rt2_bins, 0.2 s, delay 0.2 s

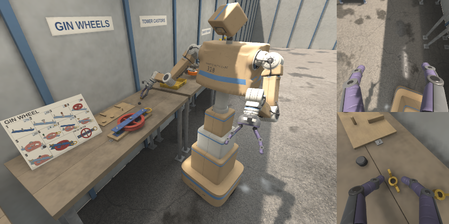R 292 -695 21, 62 -21 -76, -32 -95 0, 38, tips 0 -27 146, 0 27 146. L 462 373 163, 51 19 -84, 34 -94 -1, 126, tips 0 75 146, 0 -74 147. Base. Camera 1070 548 678, -58 -64 -51, -73 68 -4

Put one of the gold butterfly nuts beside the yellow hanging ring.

0 128 128 128 128 128 128 184 128 131 128 128 126 128 128 128 128 128 128 128 0 128 128 128 128 128 128 128 128 128
